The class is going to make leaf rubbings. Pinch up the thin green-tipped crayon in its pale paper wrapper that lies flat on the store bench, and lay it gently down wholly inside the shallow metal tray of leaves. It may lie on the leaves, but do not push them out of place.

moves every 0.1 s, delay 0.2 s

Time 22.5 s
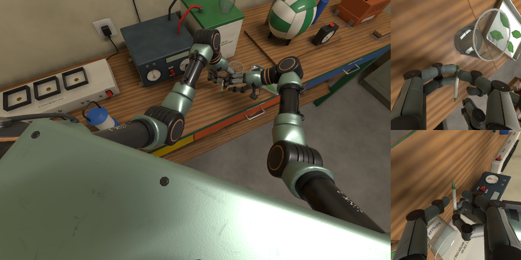C565 R533644368426563522435425495022t500480645i512519646m488519646e560604277 L529648382536592512592466481002t500512629i512492630m488492630e476606303

R492506501
R496503500
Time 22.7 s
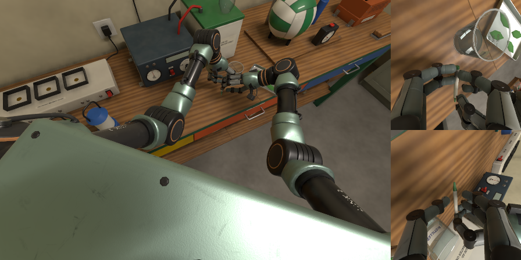C565 R531647369425563522435424495022t500480645i512519646m488519646e559603278 L529648382536592511592466481002t500512629i512492630m488492630e476606302

hold
R499499499
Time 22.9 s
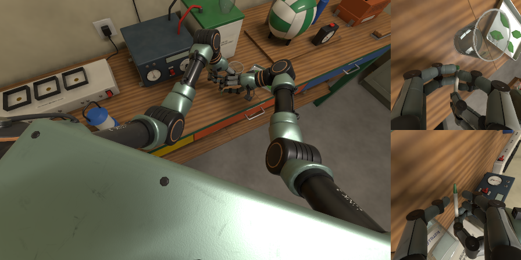C565 R529648369426563522435425495022t500480645i512519646m488519646e559603278 L529648382536592511592466481002t500512629i512492630m488492630e476606302

hold
hold
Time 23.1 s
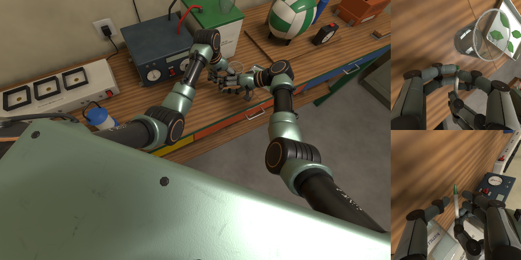C565 R529648370426563522435425495022t500480645i512519646m488519646e559603278 L529648382536592511592466481002t500512629i512492630m488492630e476606303

R500499499
hold
Rt500503500i500497500m500497500
Rt500504500i500496500m500496500
Rt500504500
Rt500504500i500496500m500496500
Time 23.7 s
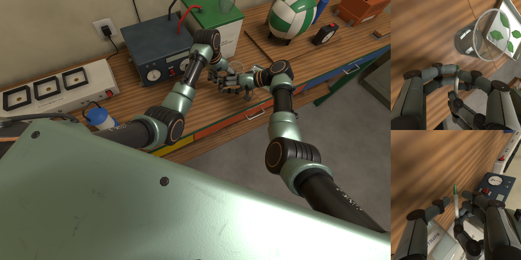C565 R529648370426563522435425495016t500483645i512517646m488517646e559603278 L529648382536592511592466481002t500512629i512492630m488492630e476606303

Rt500504500i500496500m500496500
Rt500504500i500496500m500496500
Rt500504500i500496500m500496500
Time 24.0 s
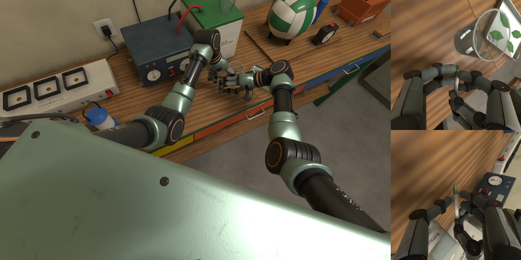C565 R529648370426563522435425495012t500485645i512515646m488515646e559603278 L529648382536592511592466481002t500512629i512492630m488492630e476606303

Rt500504500i500496500m500496500
Rt500499500i500496500m500496500
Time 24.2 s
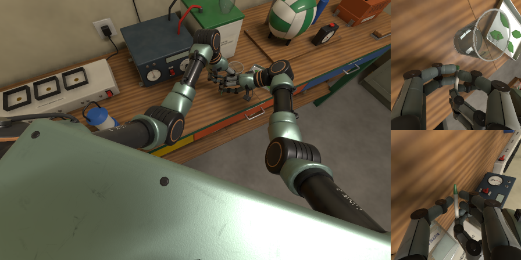C565 R529648370426563522435425495007t500488645i512512646m488512646e559603278 L529648382536592511592466481002t500512629i512492630m488492630e476606303

Rt500502499i500499499m500499499
Rt500505498i500498499m500498499
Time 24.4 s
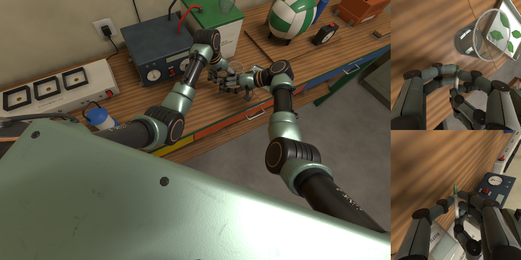C565 R529648370426563522435425495006t500488646i512511647m488511647e559603278 L529648382536592511592466481002t500512629i512492630m488492631e476606303

Rt500507498
Ri500497499m500497499
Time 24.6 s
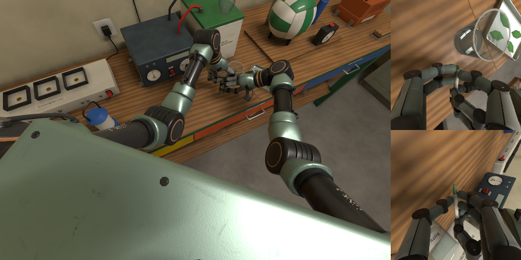C565 R529648370426563522435425495006t500488645i512510646m488511646e559603278 L529648382536592512592466481002t500512629i512492630m488492631e476606303

Ri500496499m500496499
hold
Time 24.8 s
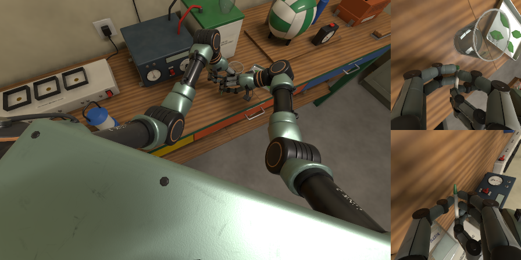C565 R529648370426563522435425495005t500489645i512511646m488511646e559603278 L529648382536592511592466481002t500512629i512492631m488492631e476606303

hold
hold
hold
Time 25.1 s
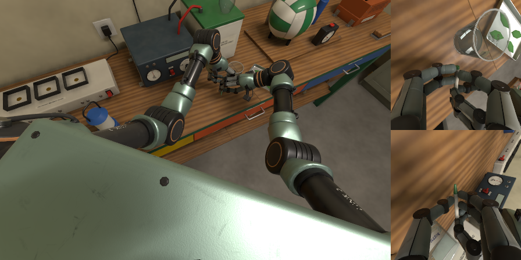C565 R529648370426563522435425495004t500489645i512511647m488511647e559603278 L529648382536592511592466481002t500512629i512492631m488492631e476606303

R499498498
R499497497
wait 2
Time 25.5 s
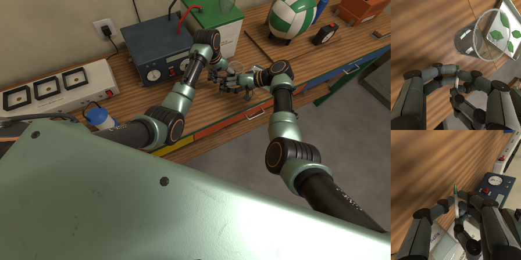C565 R529648369426563522434425495004t500489646i512511647m488510647e559603278 L529648382536592511592466481002t500512629i512492631m488492630e476606302

hold
Lt500498499i500501500m500502500
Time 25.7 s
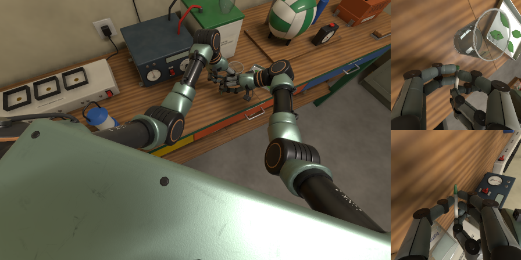C565 R529648369426563522434425495004t500489646i512511647m488510647e559603278 L529648382536592511592466481002t500512629i512492631m488492630e476606303

Lt500501500i500501500m500501500
Lt500502500i500498500m500498500
Lt500503500i500497500m500497500
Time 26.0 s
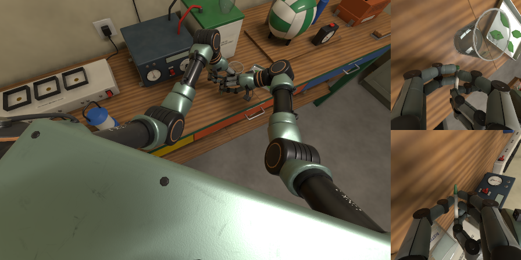C565 R529648369426563522435425495004t500489646i512511647m488510647e559603278 L529648382536592511592466481002t500512629i512492631m488492631e476606302

R500499499 Lt500504500i500495500m500495500
Lt500506500i500492500m500492500
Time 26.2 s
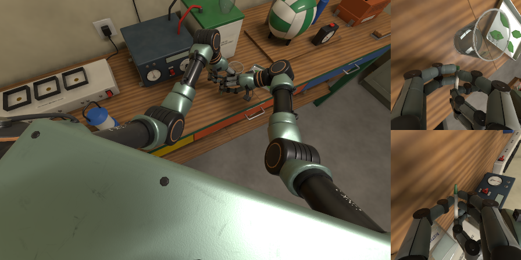C565 R529648369426563522435425495004t500489646i512511647m488510647e559603278 L529648382536592512592466481005t500513629i512491631m488491631e476606303

Lt500504500
Lt500502500
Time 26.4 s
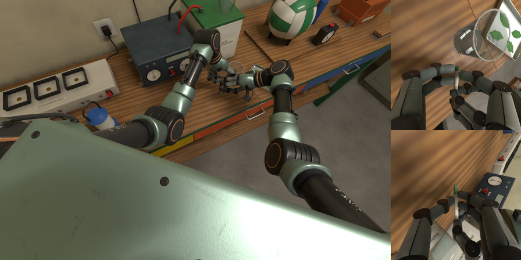C565 R529648369426563522435425495004t500489646i512511647m488510647e559603278 L529648382536592512592466481009t500515629i512489631m488489631e476606303

hold
hold
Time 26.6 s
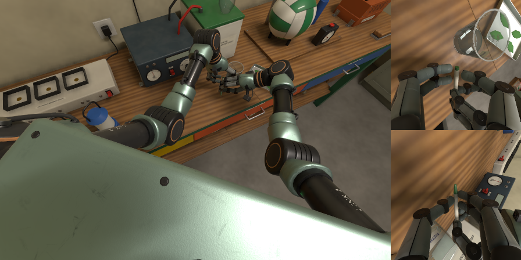C565 R529648369426563522435425495004t500489646i512511647m488510647e559603278 L529648382536592512592466481017t500518629i512484631m488484631e476606303

L499497499
L498495499
L496491498
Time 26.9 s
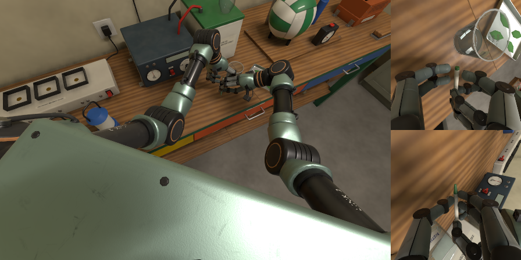C565 R529648369426563522435425495004t500489646i512511647m488510647e559603278 L529648382536592511592466481018t500518629i512483631m488483631e476606303

L494486497
R502497496499502499500 L490481497
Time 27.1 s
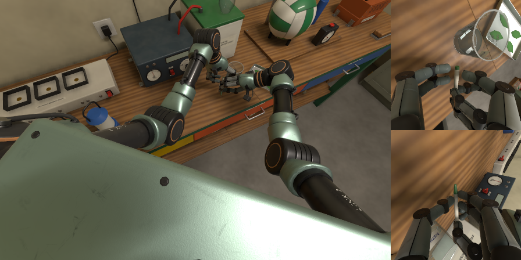C565 R529648369426563522435425495004t500489646i512511647m488510647e559603278 L528647382536592511592466481018t500518629i512483631m488483631e476606302

R506495493497505498500 L484476496
R512493489494509498500 L480475495
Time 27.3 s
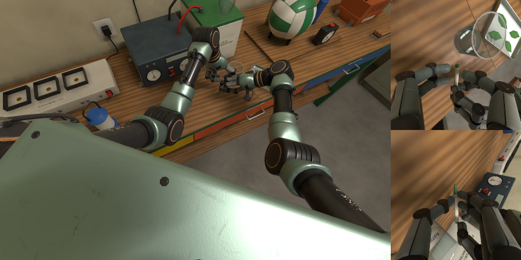C565 R529648369426564522434425496004t500489646i512511647m488510647e558604277 L526643381536592512592466481018t500518629i512483631m488483631e475606302

R518491487492513497500 L477476494
R523490487490515497500 L476481493
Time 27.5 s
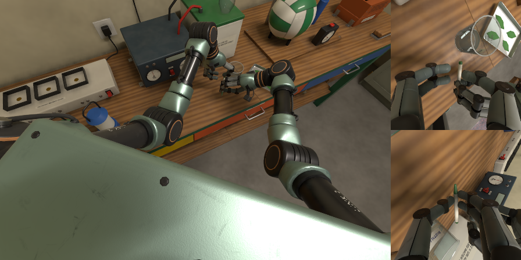C565 R531647368428565524433426500004t500489646i512511647m488510647e558606275 L523639381536592512592466481018t500518629i512483631m488483631e473607302

R525491489490516497500 L474484491
R525492494491517497500 L476487491
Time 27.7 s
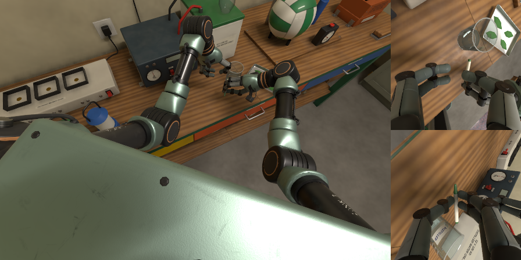C565 R537645365433569527432428515004t500489646i512511647m488510647e558609271 L517634379537592512592466481018t500518629i512483631m488483631e471608302

R526493497491517497500 L478490491
R526494501491517498500 L482493492
